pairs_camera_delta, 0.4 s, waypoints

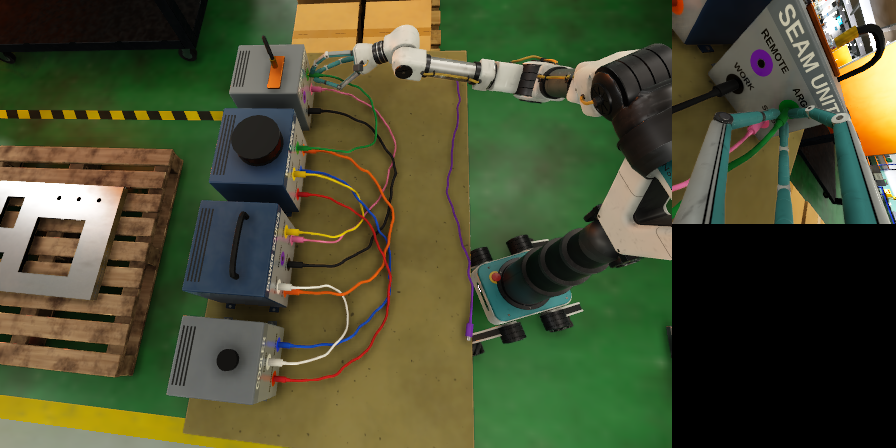R -63 -469 1201, -88 10 47, -18 -98 -12, 12, tips 0 -13 199, 12 7 199, -10 5 198. Base. Camera 1089, -12 -32 -94

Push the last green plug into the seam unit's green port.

position x=-12 y=-2 z=-2 rotation rx=+0.0 ry=+0.1 rz=+0.0 grip=-12 thumb thumb_x=+0 thumb_y=+17 thumb_z=-7 index index_x=-20 index_y=-12 index_z=-8 middle middle_x=+19 middle_y=-10 middle_z=-8 | base forward=+0 left=+0 turn_left=+0.0
